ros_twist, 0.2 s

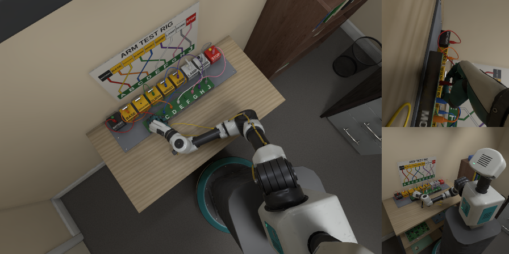R 338 -587 56, -14 -87 -47, 95 -26 19, 1, tips 15 35 106, 19 57 107, 7 45 63, -10 43 56, -22 42 51. Base. Camera 265 -286 1096, -7 -18 -98, -95 31 1

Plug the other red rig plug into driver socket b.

twist: {linear: {x: -0.002, y: -0.001, z: -0.015}, angular: {x: -0.01, y: -0.02, z: 0.00}}
gripper: {position: 0.000}
thumb: {thumb_x: 0.000, thumb_y: 0.000, thumb_z: 0.000}
index: {index_x: 0.000, index_y: 0.000, index_z: 0.000}
middle: {middle_x: 0.000, middle_y: 0.000, middle_z: 0.000}
ring: {ring_x: 0.000, ring_y: 0.000, ring_z: 0.000}
little: {little_x: 0.000, little_y: 0.000, little_z: 0.000}
cmd_vel: {linear: {x: 0.000, y: 0.000}, angular: {z: 0.00}}
